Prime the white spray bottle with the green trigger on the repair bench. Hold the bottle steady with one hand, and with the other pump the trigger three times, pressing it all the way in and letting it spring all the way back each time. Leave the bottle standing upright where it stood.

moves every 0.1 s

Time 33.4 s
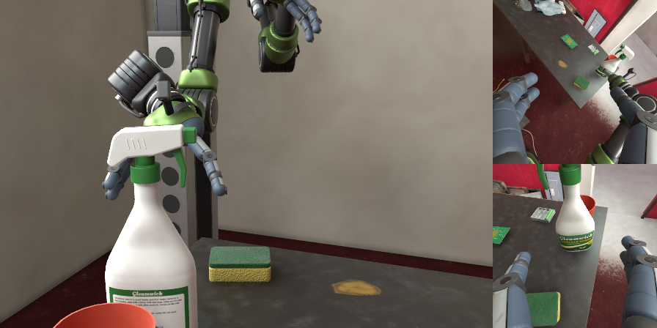C515 R472548412499557418400499500126t500425645i512573647m488574647e470541539 L519492491512563423412471462104t500561645i512440647m488440647e523511612

done
